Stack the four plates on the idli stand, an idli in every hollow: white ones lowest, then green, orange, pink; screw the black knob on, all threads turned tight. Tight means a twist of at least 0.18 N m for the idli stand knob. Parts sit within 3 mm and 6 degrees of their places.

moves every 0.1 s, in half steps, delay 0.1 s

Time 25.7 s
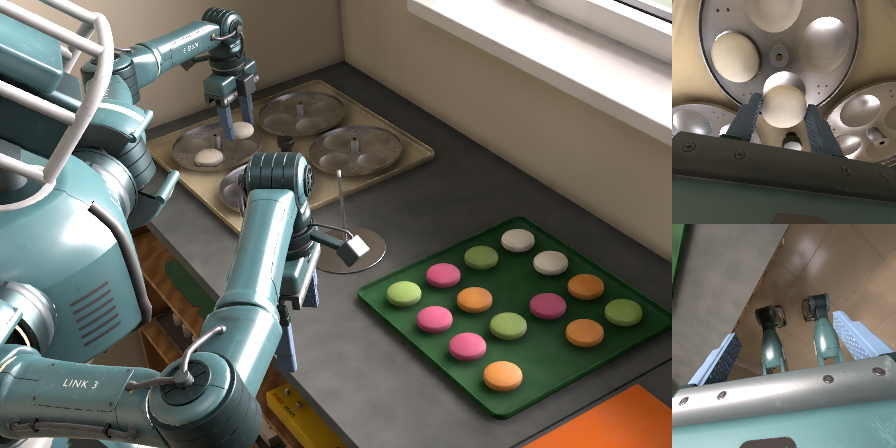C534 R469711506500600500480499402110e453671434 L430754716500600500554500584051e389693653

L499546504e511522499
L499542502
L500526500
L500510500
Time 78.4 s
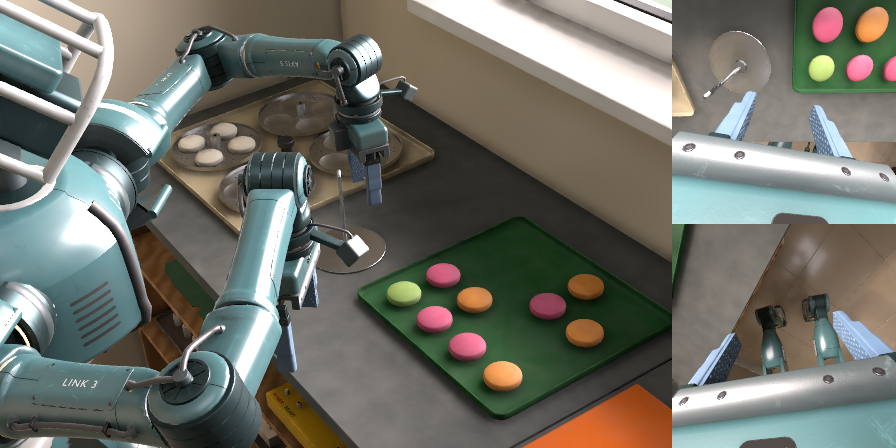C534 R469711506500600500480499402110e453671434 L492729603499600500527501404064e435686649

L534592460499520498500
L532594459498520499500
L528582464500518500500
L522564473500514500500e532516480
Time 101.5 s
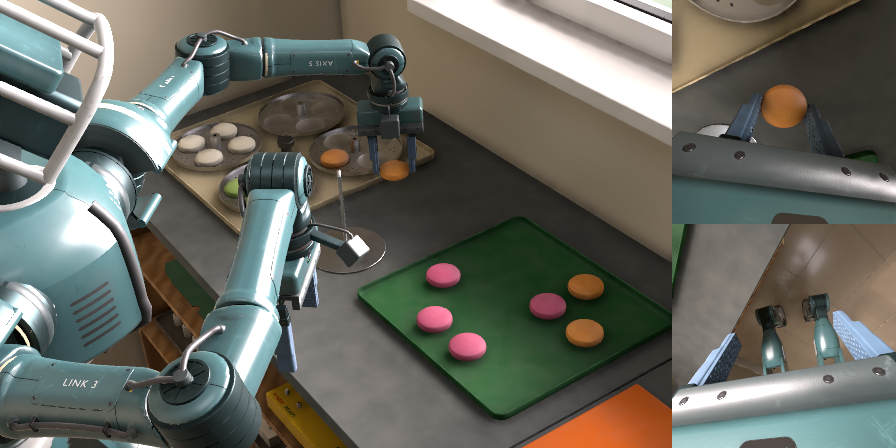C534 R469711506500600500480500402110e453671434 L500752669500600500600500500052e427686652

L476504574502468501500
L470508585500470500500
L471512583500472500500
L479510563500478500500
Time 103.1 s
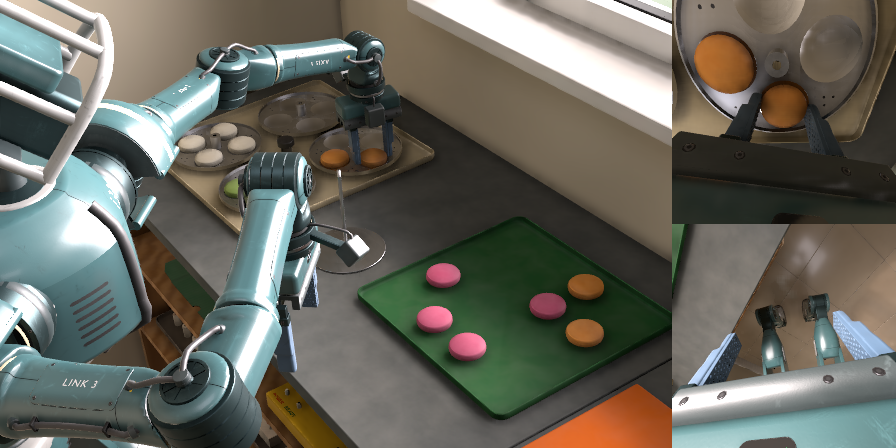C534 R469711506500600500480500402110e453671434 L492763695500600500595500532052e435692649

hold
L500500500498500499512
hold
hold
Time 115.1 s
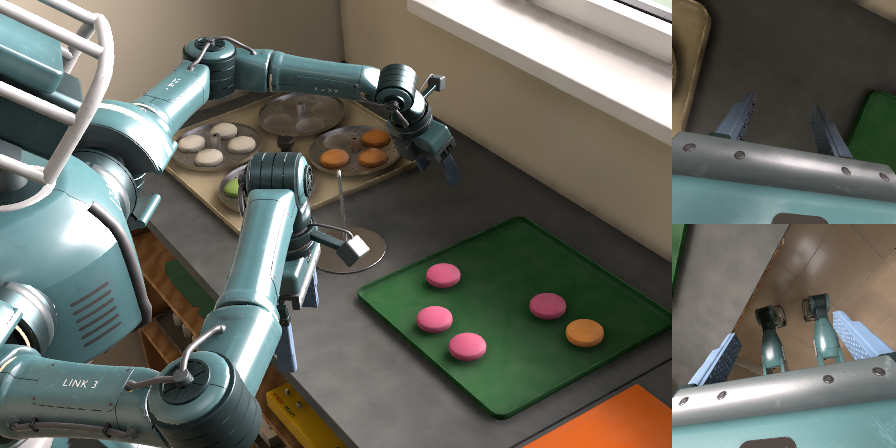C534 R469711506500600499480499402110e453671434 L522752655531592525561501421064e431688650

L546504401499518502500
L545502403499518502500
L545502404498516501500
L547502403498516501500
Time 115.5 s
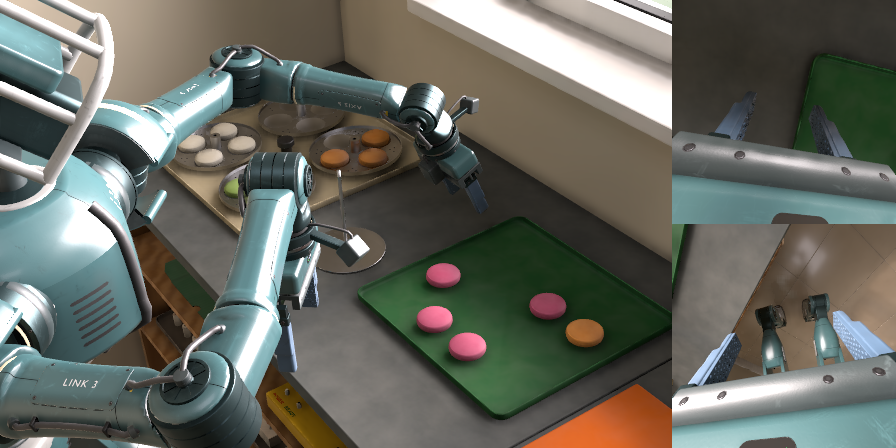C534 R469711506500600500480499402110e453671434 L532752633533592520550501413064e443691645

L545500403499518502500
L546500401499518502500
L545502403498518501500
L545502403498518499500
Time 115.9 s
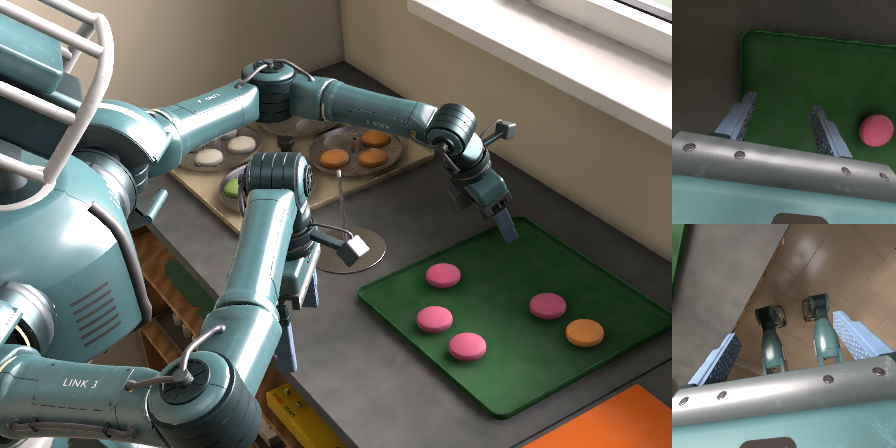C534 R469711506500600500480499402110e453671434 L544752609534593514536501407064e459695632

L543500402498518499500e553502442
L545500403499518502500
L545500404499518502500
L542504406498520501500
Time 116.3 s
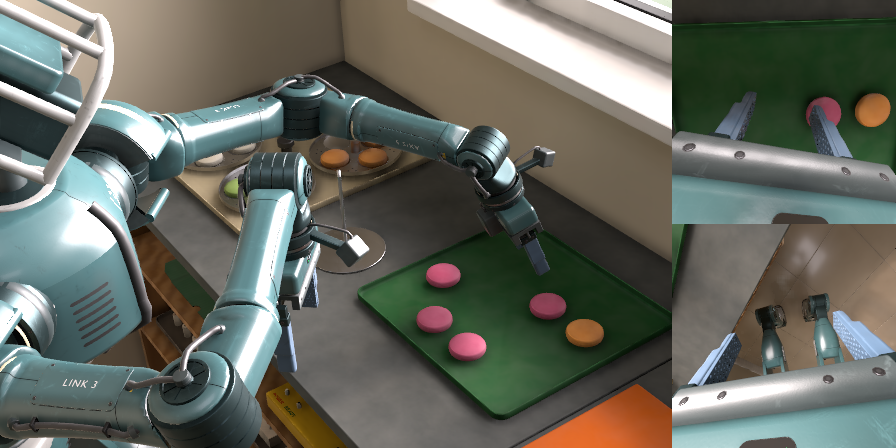C534 R469711506500600499480499402110e453671434 L554752587534594509523501403064e470696618

L542506406498518499500
L543514404498516499500
L538518415500512500500
L530516436500510500500
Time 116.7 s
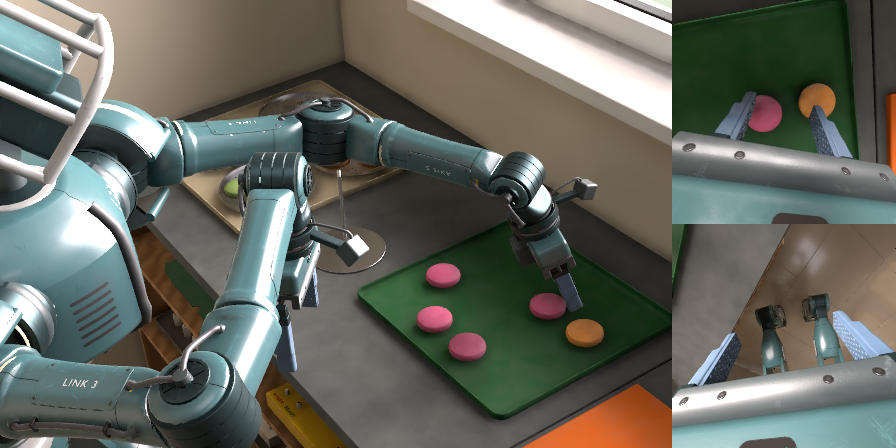C534 R469711506500600499480499402110e453671434 L562753568534594504511500401064e477697603

L519510462
L506504485500502500500
hold
hold
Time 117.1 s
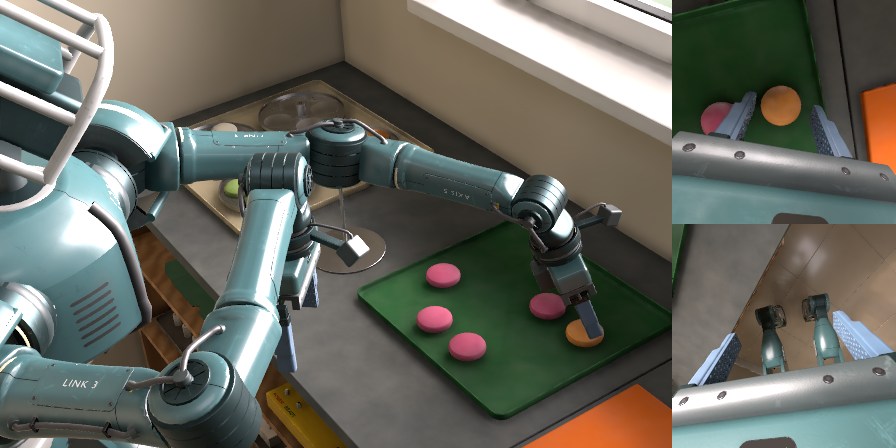C534 R469711506500600500480499402110e453671434 L566755559534594502506500400064e480698592

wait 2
L500502500
hold
L500502500
hold
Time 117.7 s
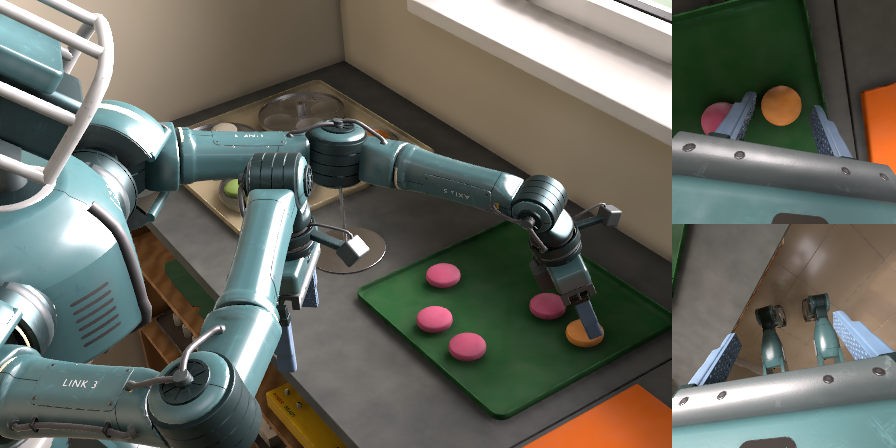C534 R469711506500600500480499402110e453671434 L566756559534594502506500400064e480698592

hold
hold
L499516502
L499532502
L500530500
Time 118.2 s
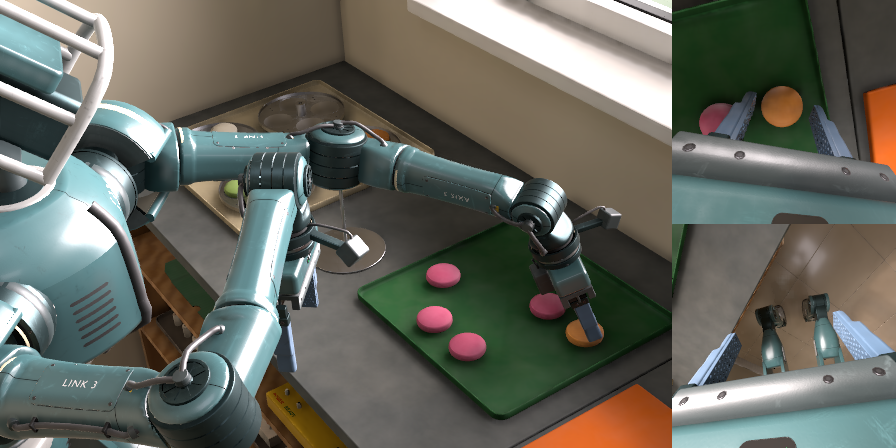C534 R469711506500600500480499402110e453671434 L566759559534594502506500400064e480699591

L500518500
L499508502
hold
L500500500
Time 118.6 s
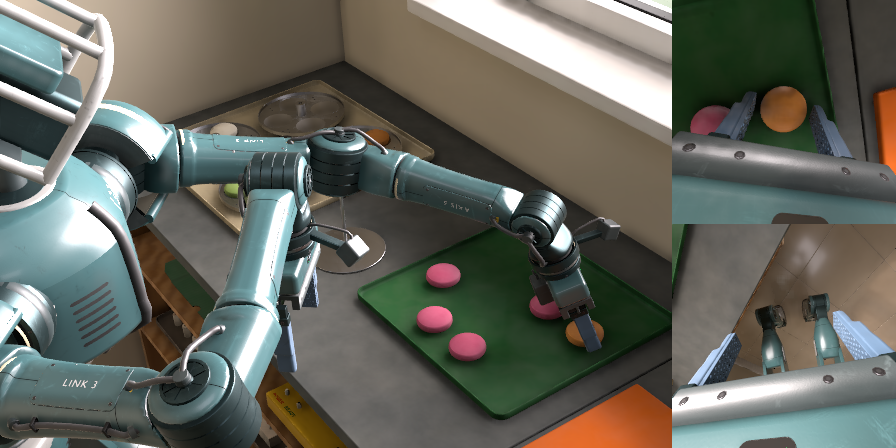C534 R469711506500600500480499402110e453671434 L566762559534594502506500400064e480701591

hold
L500500500500500500486
hold
hold
hold
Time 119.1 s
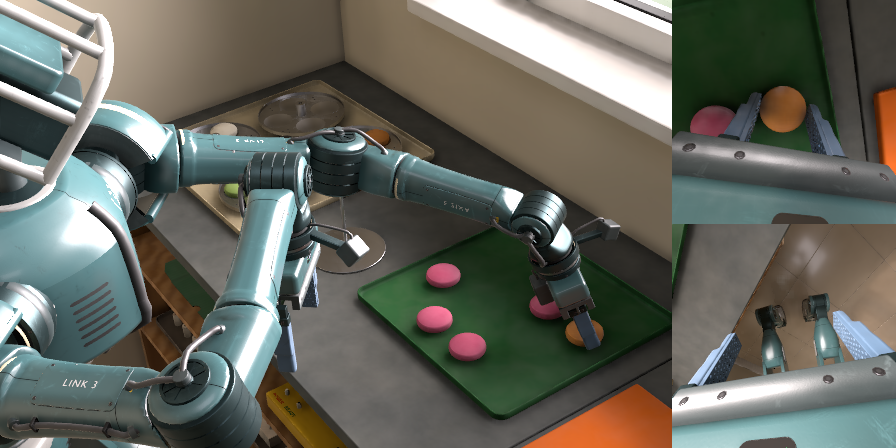C534 R469711506500600500480499402110e453671434 L566762559534594502506500400052e480701591

L500496500
L499476502
L496456505
L487450523498494499500
L475458545500486500500
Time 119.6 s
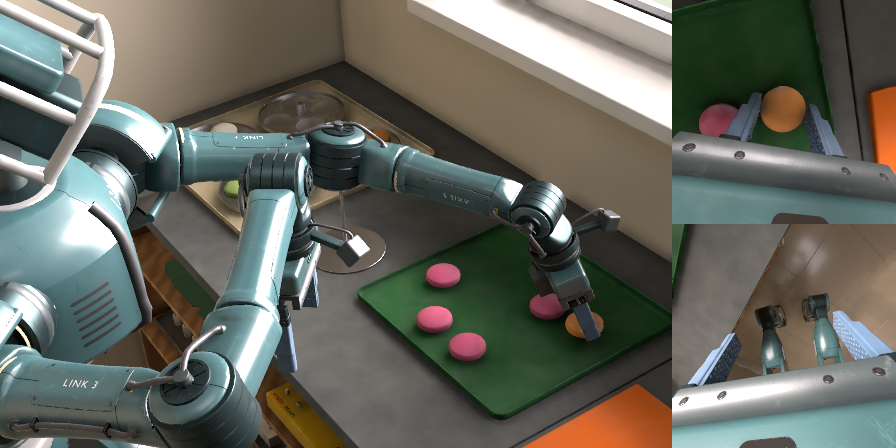C534 R469711506500600500480500402110e453671434 L566757560534594502506500400052e480698593

L462474570500476500500
L451492586499470502500
L447500595499468502500
L447500595500468500500
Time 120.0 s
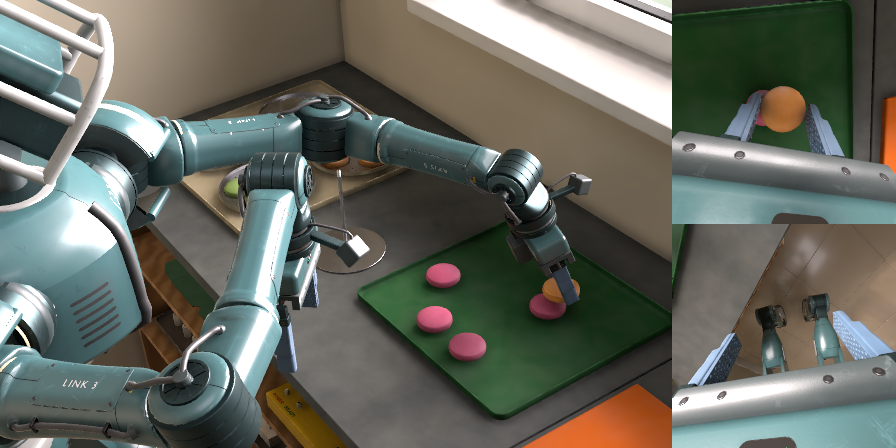C534 R469711506500600500480500402110e453671434 L556751577533594509526500403052e472696614

L447498595500468500500
L446498597501468502500
L444500597501468502500
L444500597500468500500
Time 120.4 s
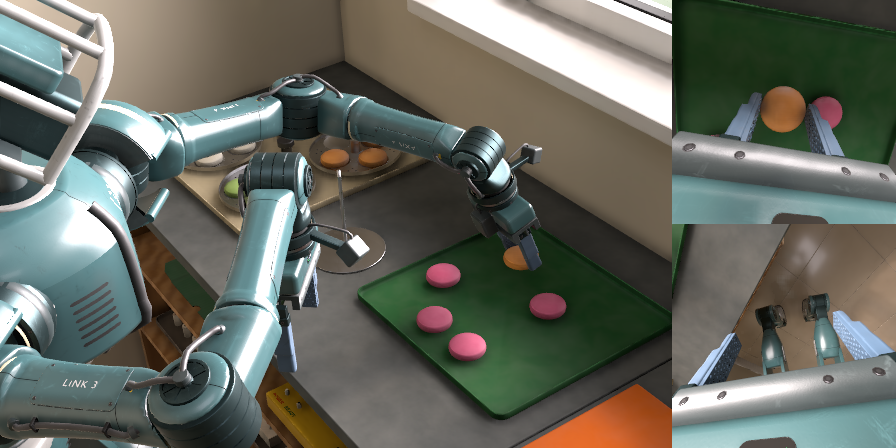C534 R469711506500600500480500402110e453671434 L545751598530594517548500413052e462695630

L444500597500468500500
L444500597500468500500
L445500593499468502500
L445500595499468502500
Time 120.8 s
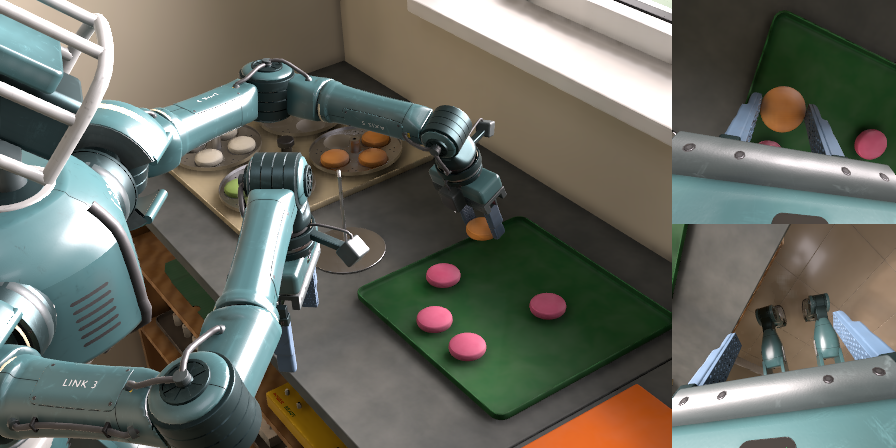C534 R469711506500600500480500402110e453671434 L532751620526594523568499427052e449693641

L445500595502468501500
L445498595502468501500
L444498597500468500500
L445500595500468500500
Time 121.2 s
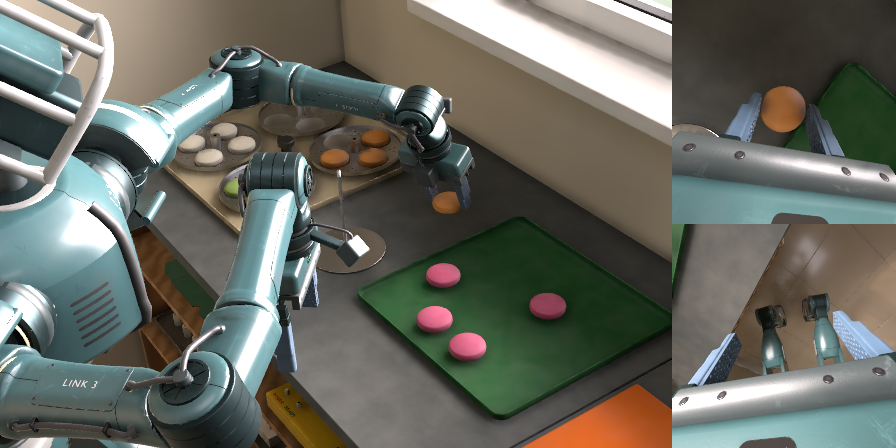C534 R469711506500600500480500402110e453671434 L522751638520594528583500444052e440691647

L445500595500468500500
L443498594500468500500
L442498596500468500500
L443500594500468500500
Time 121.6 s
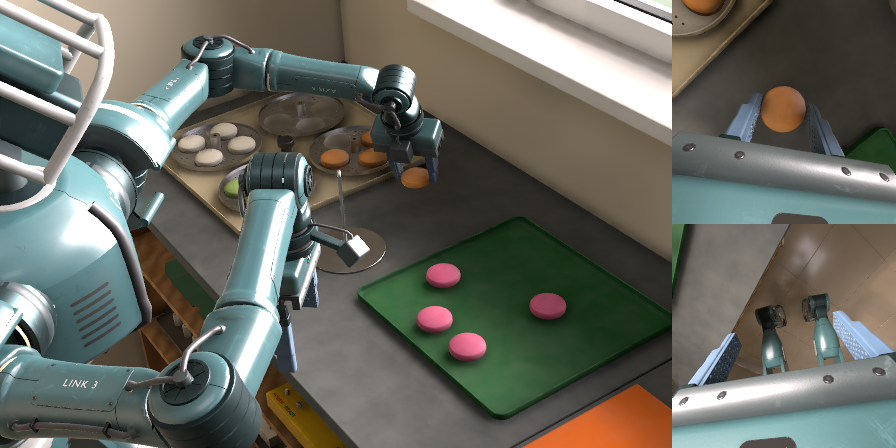C534 R469711506500600500480500402110e453671434 L508751662511594532595499469052e426686652

L444500592499468502500
L445498593502468501500
L443498594502468501500
L444500592500468500500
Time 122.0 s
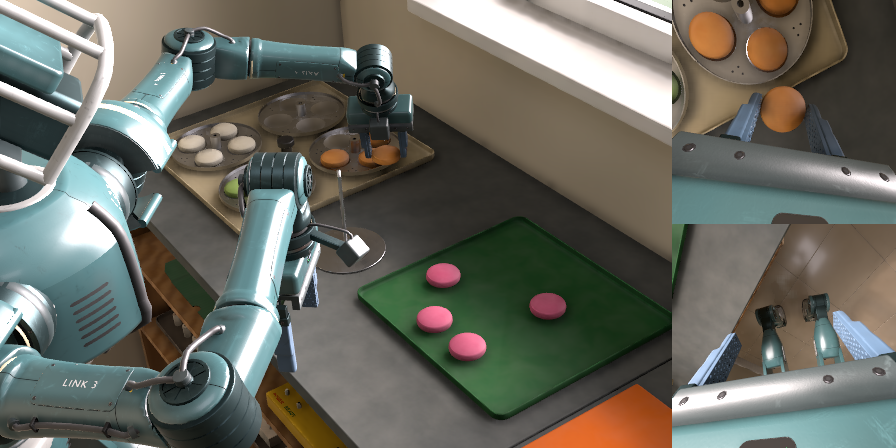C534 R469711506500600500480500402110e453671434 L497751680504594534599500490052e421684653

L451500582500468500500
L455502573500468500500
L452506578500472500500
L448510583500476500500
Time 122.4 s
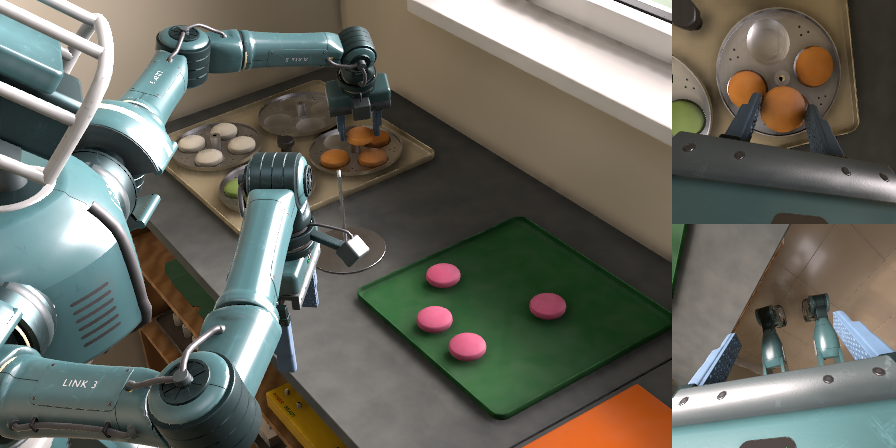C534 R469711506500600500480500402110e453671434 L486752699495594533599500515052e420684654

L456510571502480501500
L470508550502484501500
L485504525
hold
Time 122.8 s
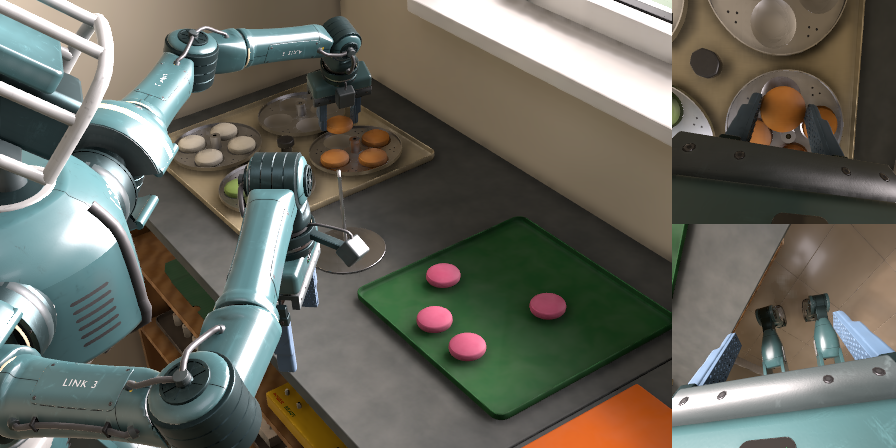C534 R469711506500600500480500402110e453671434 L476754715489594532595500531052e423686653

L499500502
hold
hold
L500524500
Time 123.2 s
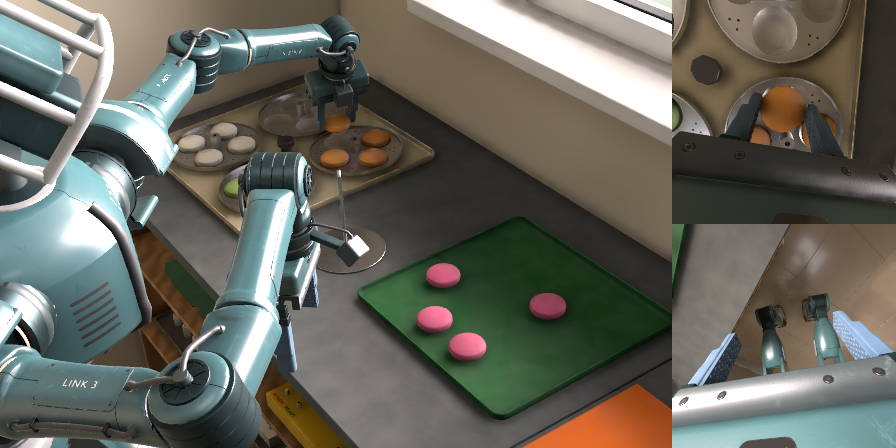C534 R469711506500600500480499402110e453671434 L476754715489594533595500531052e423686653

L500544500
L502542501
L502526501
L500512500
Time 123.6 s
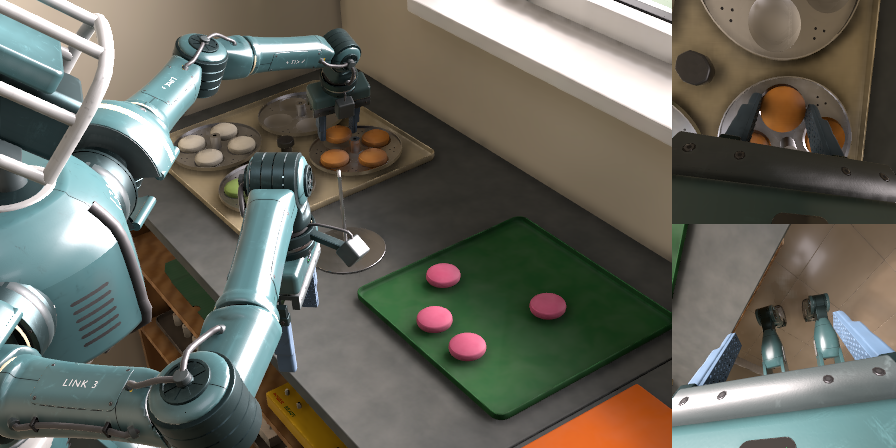C534 R469711506500600500480499402110e453671434 L476761715489594532595500531052e426688652

hold
hold
hold
L500498500500498500512
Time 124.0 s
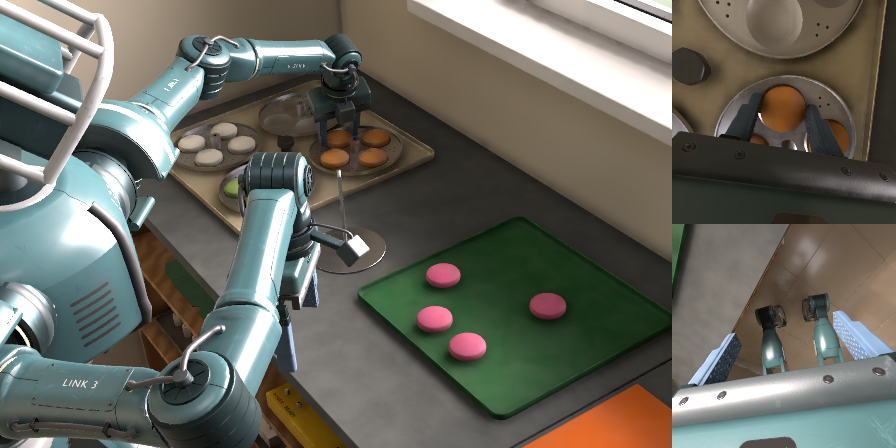C534 R469711506500600500480499402110e453671434 L476763715489594532595500531052e426688652

hold
L500500500
hold
L500490500
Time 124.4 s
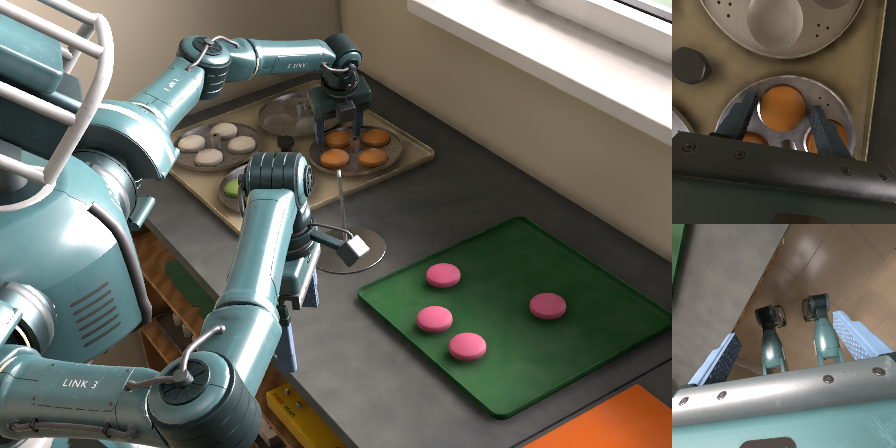C534 R469711506500600500480499402110e453671434 L476762715489594532595500532064e426688652

L501468498
L507454483
L520450456
L535462433
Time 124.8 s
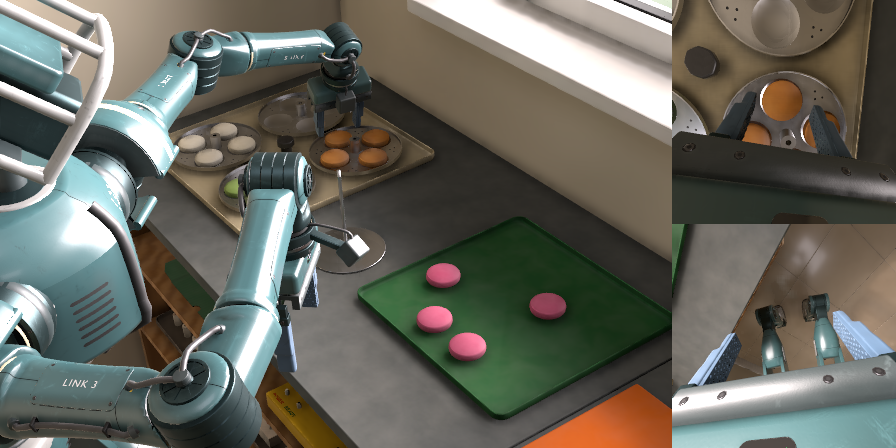C534 R469711506500600500480499402110e453671434 L477755713489594533595500532064e424686653

L543482420
L546498415498500499500
L547502411
L548500409
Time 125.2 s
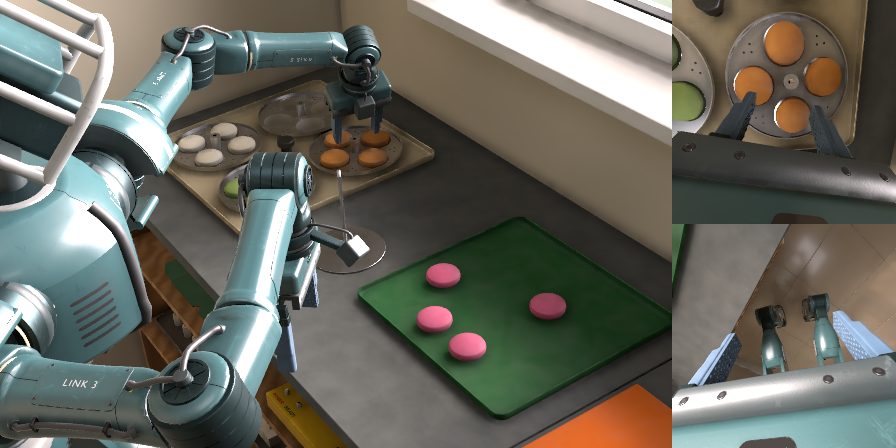C534 R469711506500600500480499402110e453671434 L488751692490594533595499532064e422685653

L548500409
L547502411499500502500
L548502409
L540502422
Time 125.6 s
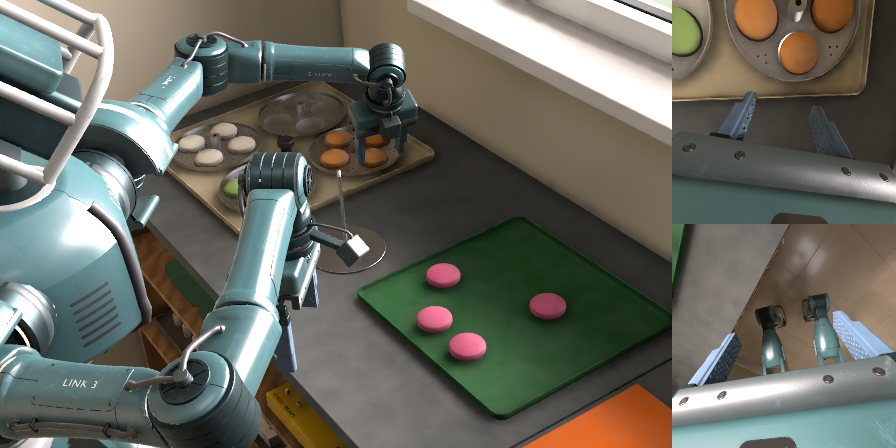C534 R469711506500600500480499402110e453671434 L498751672489594533595500532064e429688651

L531502440
L521500462
L509500484498500499500
hold
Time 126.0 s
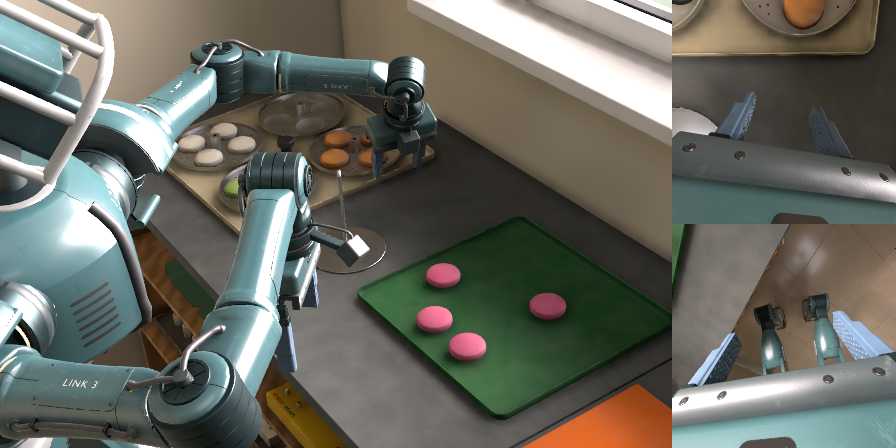C534 R469711506500600500480499402110e453671434 L503751663489594533595500532064e434690649

hold
hold
B499500499
B495504493
B487511482
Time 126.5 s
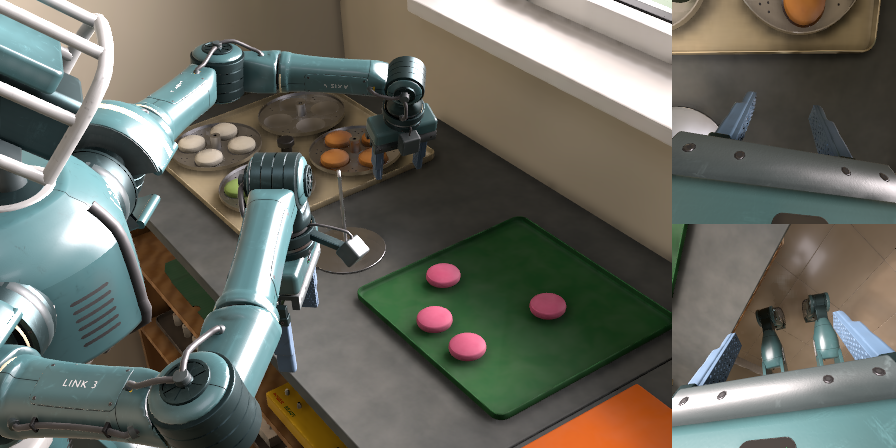C534 R469711506500600500480499402110e453671434 L503751663490594532595500531064e433690649

B478518468
B470525457
B464530449
B460534443
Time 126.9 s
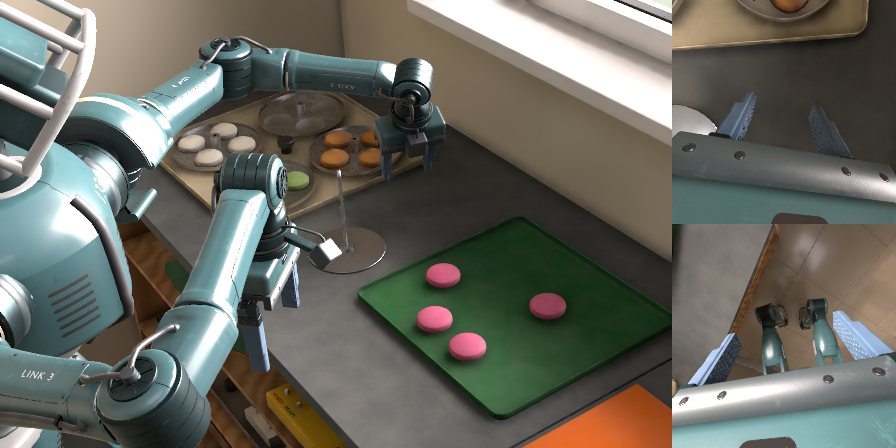C534 R458711507499600500469500405110e430671439 L509751660493594533598500521064e439690655

B459535441
B460534441
B463531446
B468527454
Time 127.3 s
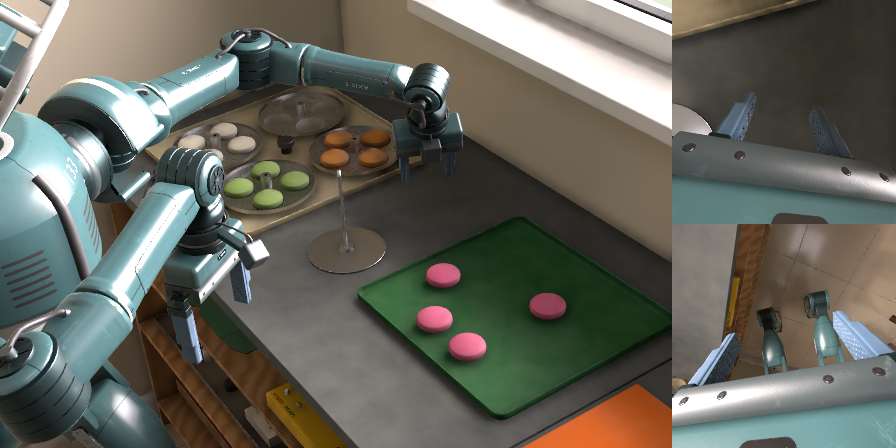C534 R441711512500600500455500411110e407671447 L516751655498594534600500505064e446690660

B475521465
B484513476
B493506489
hold
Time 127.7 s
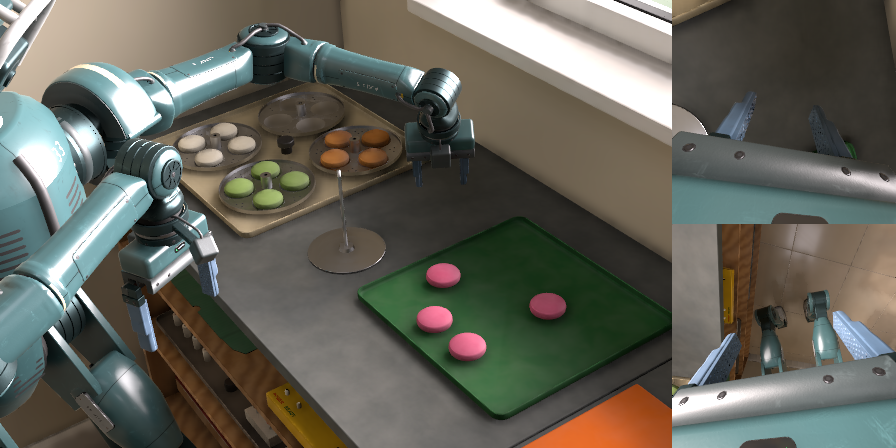C534 R430711518500600500445499417110e389671457 L521751651503594534600500493064e452690664

hold
hold
hold
hold
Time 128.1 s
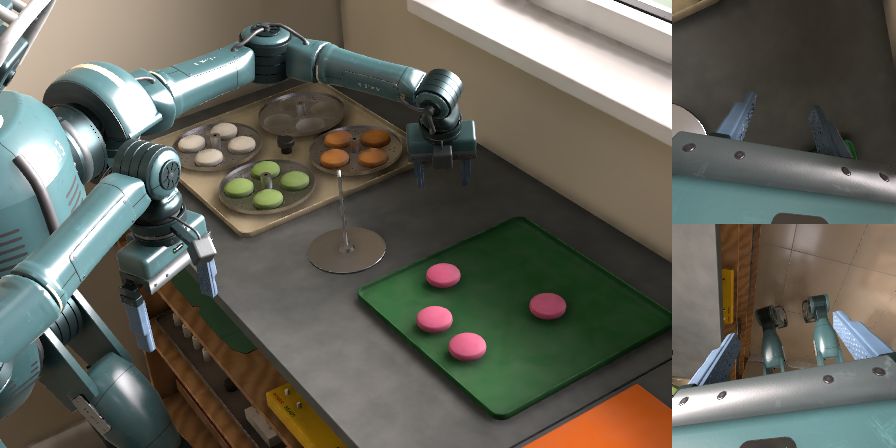C534 R430711517500600500445499417110e389671457 L521751650502594534600500493064e452690664

L509500482500508500500
L519500460500516500500
L530502438502526499500
L538502421502534499500
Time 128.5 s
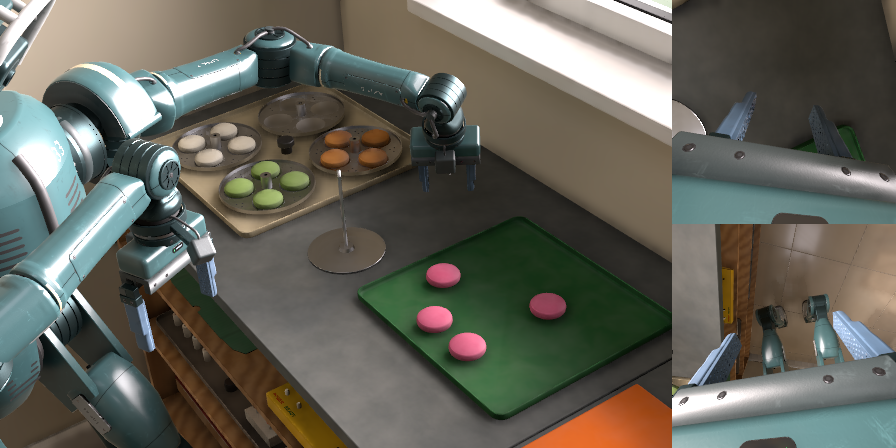C534 R430711518500600500445499417110e389671457 L525751642507594534598499482064e455692660

L540502416502536499500
L540502414503536497500
L541502412503536497500
L540502414502536499500
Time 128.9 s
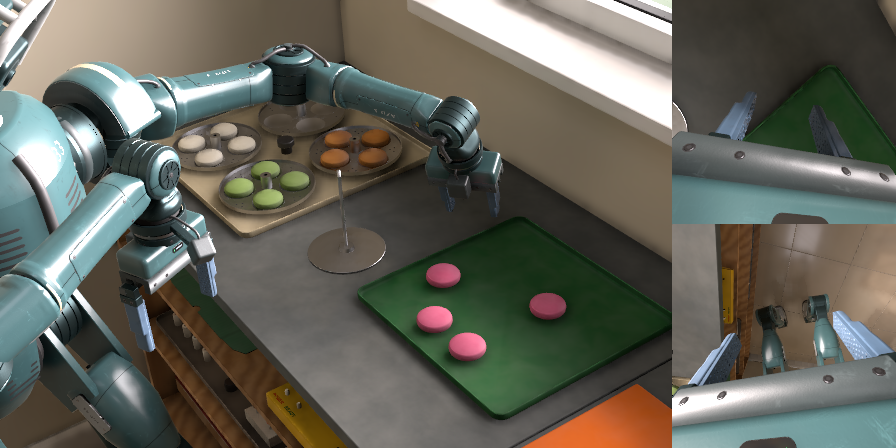C534 R430711518500600500445499417110e389671457 L534751623518593533589499455064e463696649

L540502414502538499500
L540502414503538497500
L540502414503536497500
L540502414501536498500
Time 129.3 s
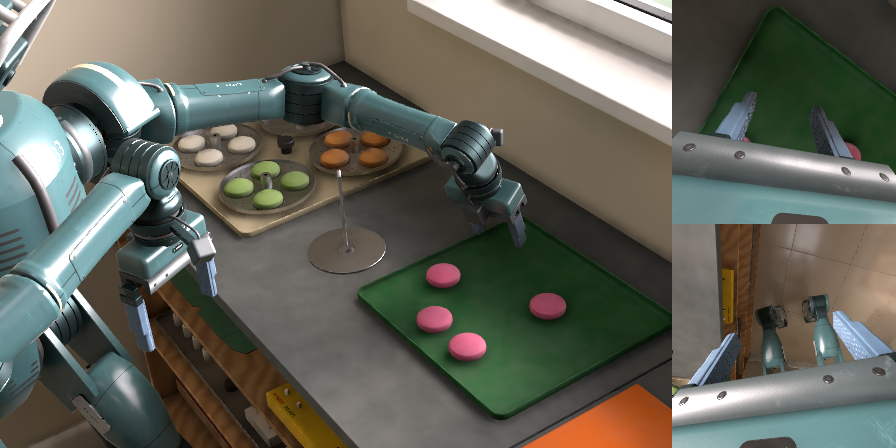C534 R430711518500600500445499417110e389671457 L542752606526592529575499434064e468698640

L534504422501534498500
L532504428503534497500
L536506421502534499500
L538510413501532498500
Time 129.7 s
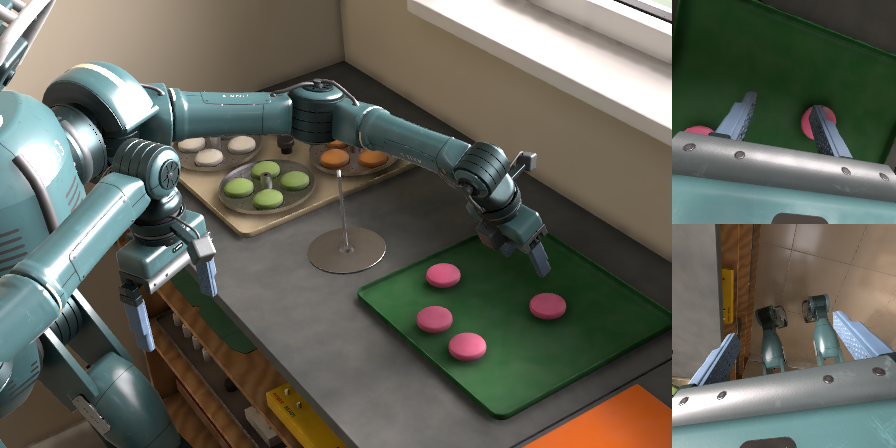C534 R430711518500600500445499417110e389671457 L550752589534591522555500417064e472699627

L530510427501526498500
L522508450501520498500
L511502474501510498500
hold
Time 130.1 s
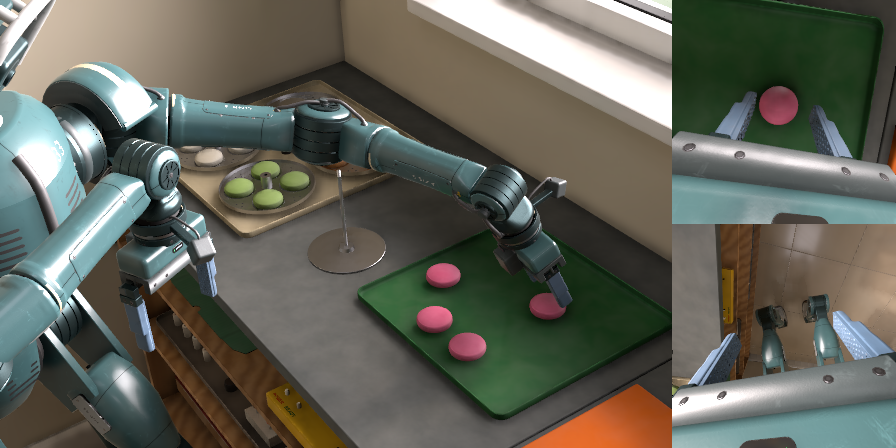C534 R430711518500600500445499417110e389671457 L556754574539591517539500408064e474700611

hold
hold
L500522508
L500538516
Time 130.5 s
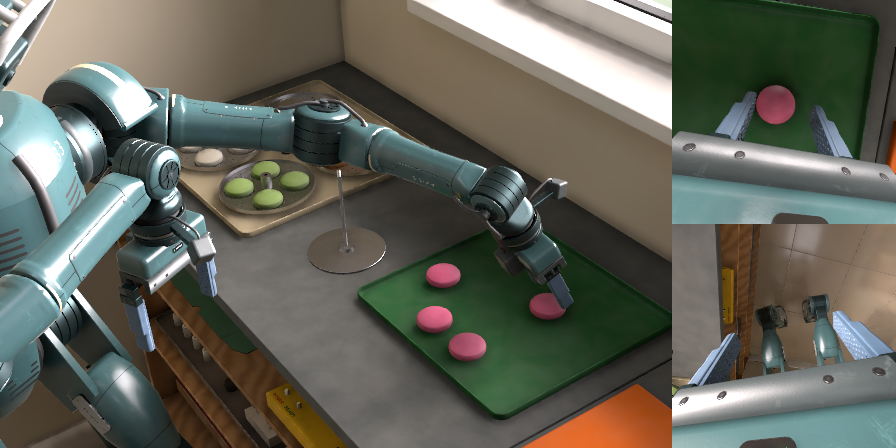C534 R430711518500600500445500417110e389671457 L556755575539591517539500408064e474700611

L500536515
L499524504
L499512498
L500504500
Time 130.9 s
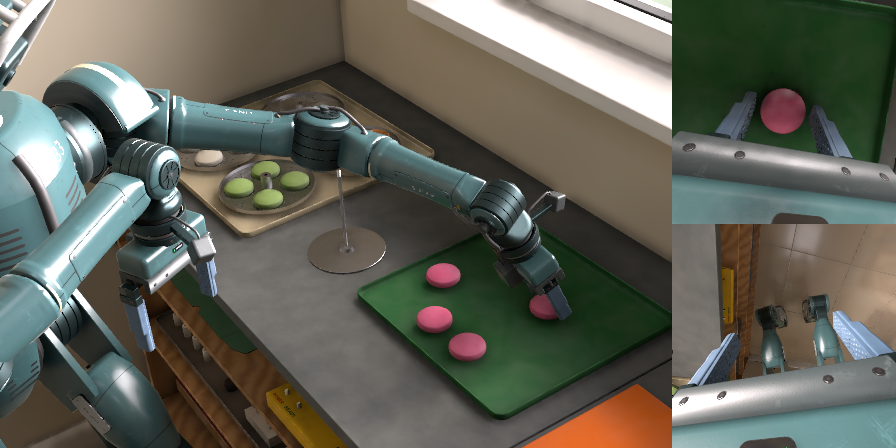C534 R430711518500600500445500417110e389671457 L556761576539591516539500408064e474703612

hold
hold
L500500500500500500487
hold
hold
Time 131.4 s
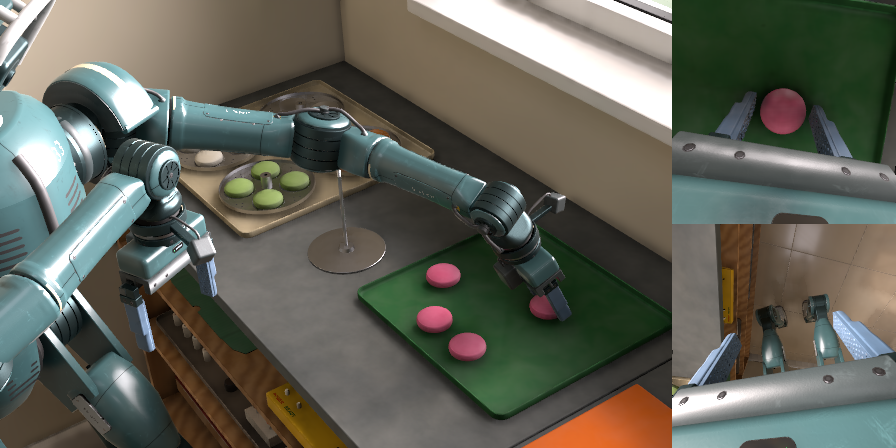C534 R430711518499600500445499417110e389671457 L556761576539591516539500408058e474703612

hold
L500496500
L498478501
L495458509
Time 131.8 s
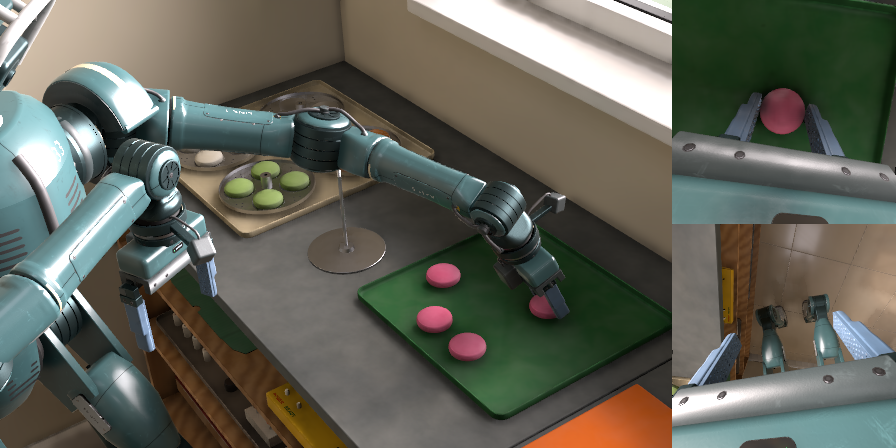C534 R430711518499600500445499417110e389671457 L556761576539591517539500408052e474703612

L483452539
L466460570500496500500
L457478590500494500500e476482610
L455492596500494500500
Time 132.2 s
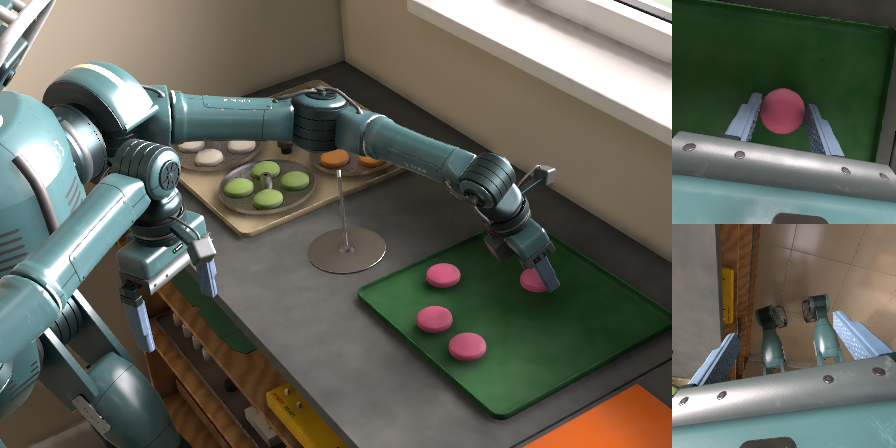C534 R430711518499600500445500417110e389671457 L552752584539591517540500408052e473699624

L455498597
L452498599500496500500
L452498599500494500500
L455500596502494501500
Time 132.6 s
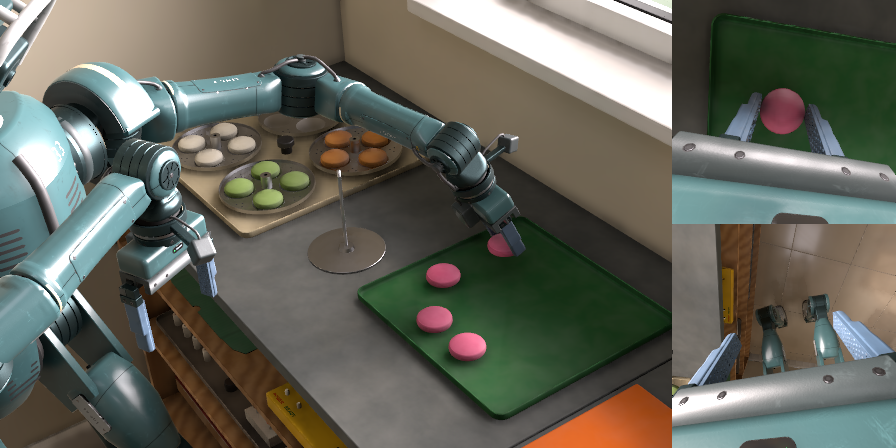C534 R430711518499600500445500417110e389671457 L541751606538591518543500410052e464696647

L455500596502494501500
L455498597500494500500
L455496597500496500500
L455498597500496500500
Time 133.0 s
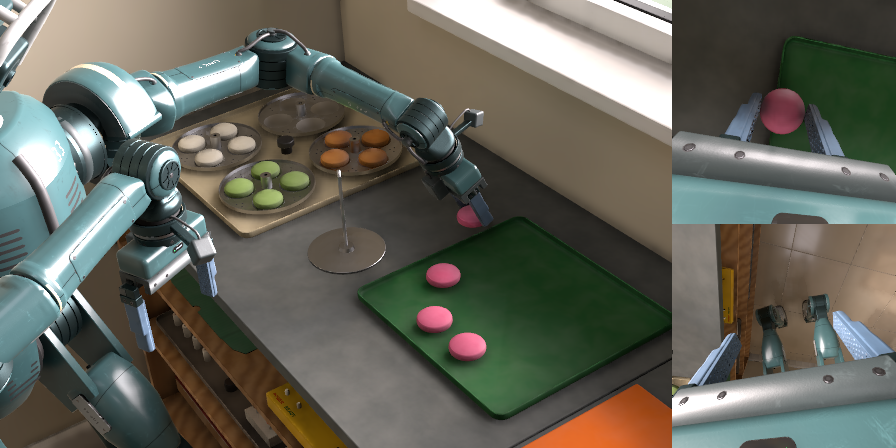C534 R430711518499600500445500417110e389671457 L530751630538590520548500412052e449688667

L453498597500494500500
L453498597500494500500
L453500595501494502497
L455500596501494502508
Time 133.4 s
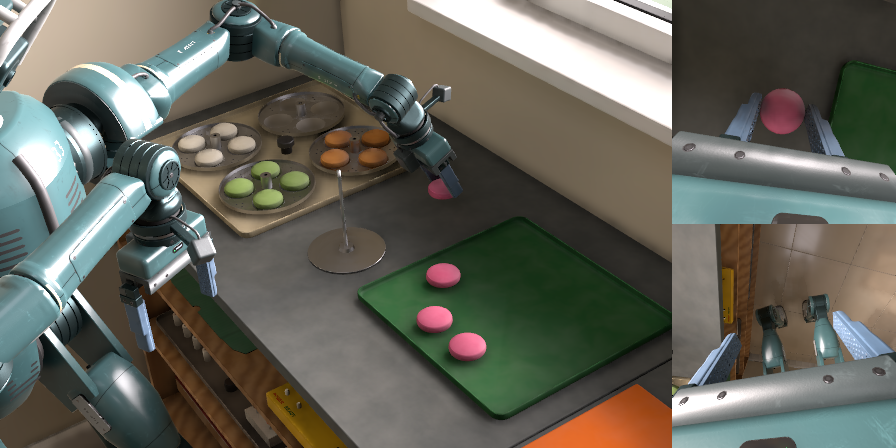C534 R430711518499600500445500417110e389671457 L521751649537590521551500414052e438681674

L455498597500496500500e437470526
L455496597501496498500
L455498596500494500500
L453500597502494501500
